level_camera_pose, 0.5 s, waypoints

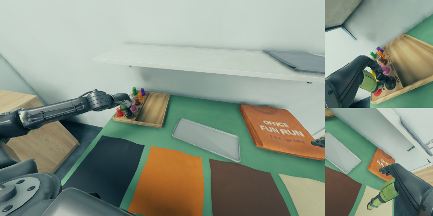R 441 288 111, 0 100 0, 31 0 95, 96, tips 15 -12 123, 21 106 124, 4 106 125, -13 107 122, -28 104 102. L -200 416 464, 4 97 24, -14 24 -96, 21, tips 15 -26 125, 24 -61 125, 7 -63 125, -10 -43 56, -22 -42 51. Base. Head 18 42. Camera 512, 0 67 74, 100 0 0
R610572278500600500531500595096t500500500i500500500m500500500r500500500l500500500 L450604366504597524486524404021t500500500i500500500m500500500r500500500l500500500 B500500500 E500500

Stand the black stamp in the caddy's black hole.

L450604366503597523486523404006t502490498i498508498m500503499l501501501
